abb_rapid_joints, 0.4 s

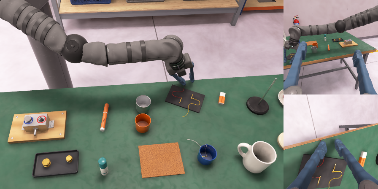R joints 65 13 -56 46 -140 76 -113, 778 -101 845, 36 30 -88, 82 35 45, 22. L joints 7 31 6 129 -96 86 -79, 396 116 1097, 14 -99 -7, -97 -13 -19, 124. Camera 760 -855 1657, -15 60 -79, 96 28 3
T_ROB_R: MoveAbsJ [64.9,12.6,-55.8,45.7,-140.1,75.6,-112.6], vmax, fine, tool0;
T_ROB_R: g_MoveTo 22.2;
T_ROB_L: MoveAbsJ [6.7,30.7,6.1,129.2,-96.1,86.2,-79.2], vmax, fine, tool0;
T_ROB_L: g_MoveTo 124.0;

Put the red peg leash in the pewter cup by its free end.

T_ROB_R: MoveAbsJ [64.9,11.9,-56.1,44.4,-140.2,75.1,-112.8], vmax, fine, tool0;
T_ROB_L: MoveAbsJ [6.7,30.7,6.1,129.1,-96.1,86.2,-79.2], vmax, fine, tool0;
